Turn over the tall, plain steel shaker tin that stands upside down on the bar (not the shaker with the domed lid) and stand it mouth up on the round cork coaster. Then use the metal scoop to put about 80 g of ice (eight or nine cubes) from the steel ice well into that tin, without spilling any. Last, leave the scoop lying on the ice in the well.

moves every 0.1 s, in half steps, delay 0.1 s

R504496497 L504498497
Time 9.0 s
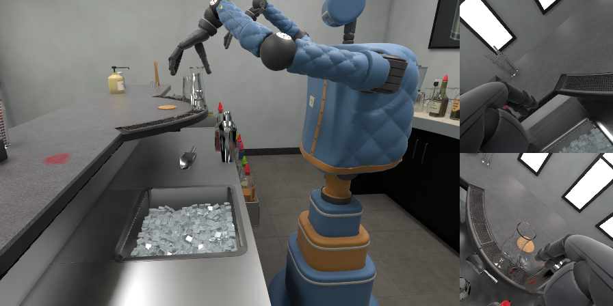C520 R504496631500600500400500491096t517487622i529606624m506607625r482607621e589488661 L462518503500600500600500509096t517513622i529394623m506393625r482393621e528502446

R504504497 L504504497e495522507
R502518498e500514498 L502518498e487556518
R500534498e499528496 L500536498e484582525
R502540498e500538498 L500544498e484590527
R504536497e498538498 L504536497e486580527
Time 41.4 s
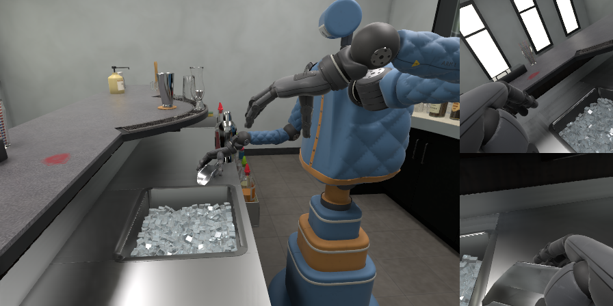C520 R470633551472574439408496539092t516493623i529601625m506601624r483601621e574603611 L523538395480594527595525482096t517513622i529394623m506393625r482393621e629513386

R502502502500500500500
hold
hold
Rt500506500i499495500m500495500r500496500
Ri499494500m500494500r500495500
Rt500506500i499495500m500494500
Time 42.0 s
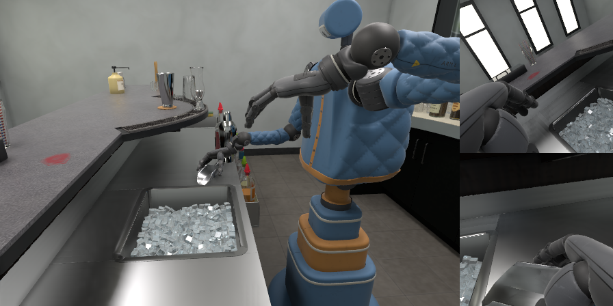C520 R470633551471574439408496539082t517498623i528595625m506596624r483599621e574603611 L523538395480594527595525482096t517513622i529394623m506393625r482393621e629513386

Rt500506500i500495500m500494500r501494500
Rt500506500i499495500m500494500r501494500
Rt500507500i499495500m500494500r501494500
Rt500506500i499495500m500495500r501494501
Rt500506500i499495500m500495500r501494501
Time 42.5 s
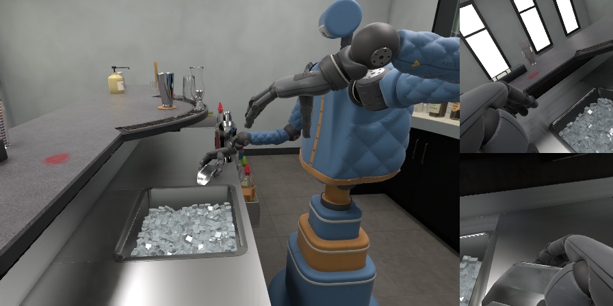C520 R470633551471574439408496539066t517506623i527589625m506588624r483594620e574603611 L523538395480594527595525482096t517513622i529394623m506393625r482393621e629513386

Rt500505500i500495500m500495500r501494501
Rt500500501i500499500m500495500
Rt500499500m500495500r500495500
Rt501511500i500494500m500499500r501492500
Rt502525498i499487500m500496500r501491500
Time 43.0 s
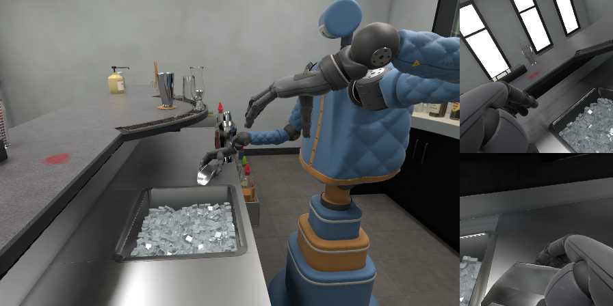C520 R470633551471574439408496539061t517508624i527587625m506584624r484587621e574603611 L523538395480594527595525482096t517513622i529394623m506393625r482393621e629513386

Rt503536494i499481499m500493499r501494500
Ri498480498m500490498r500497500
Rt503533493i498478498m500488498
hold
hold
hold
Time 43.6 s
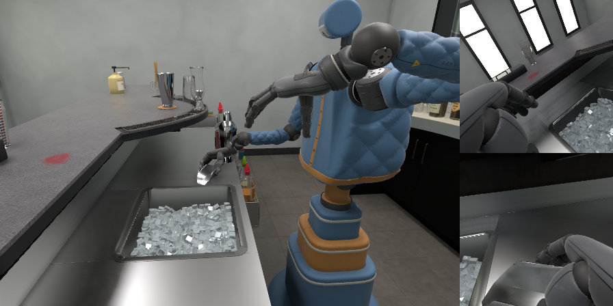C520 R470633551471574439408496539059t515511624i527587625m506585624r484584621e574603611 L523538395480594527595525482096t517513622i529394623m506393625r482393621e629513386

R502494500
R502484500
R499466494502498500500t505532494m500489498r500496500
R497452484504496499500e474492502
R492440465510492498500e454488493
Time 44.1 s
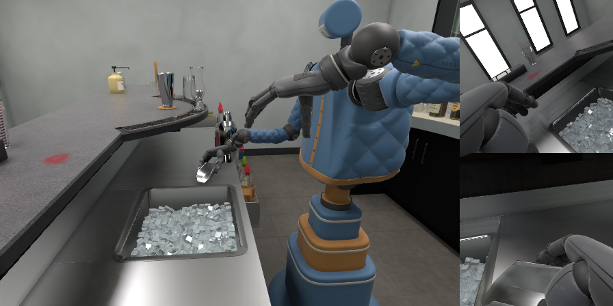C520 R470627549473575440407496537059t516511624i527587625m506585625r484581621e572602612 L523538395480594527595525482096t517513622i529394623m506393625r482393621e629513386

R486434450514488498500t504532493r500496499
R479434435520484497500
R477442425524480498500
R479456422526476498500
R479472424528474495500
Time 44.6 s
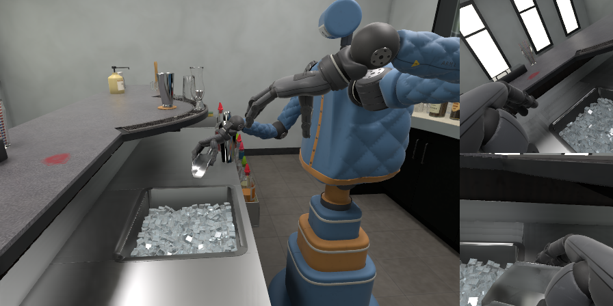C520 R464612529485588454402493518059t516511624i527587625m506585624r484580621e552597601 L523538395480594527595525482096t517513622i529394623m506393625r482393621e629513386

R479486424530474495500
R480496426530472497500
R483500432528474497500
R485500444524478498500
R490498461518486499500
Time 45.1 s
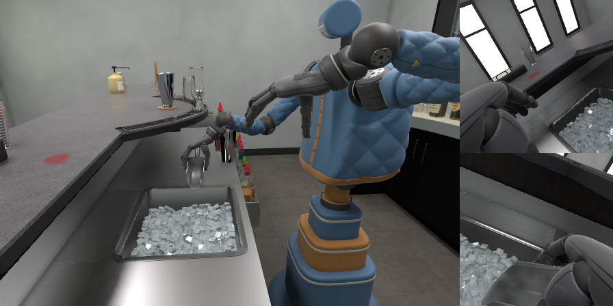C520 R459612512496597475400495494059t516511624i527587625m506585624r484580621e536586584 L523538395480594527595525482096t517513622i529394623m506393625r482393621e629513386

R494498477510492500500
R500498490504496499500
hold
hold
L503498504
R500506502e501512494 L500508502e496514499
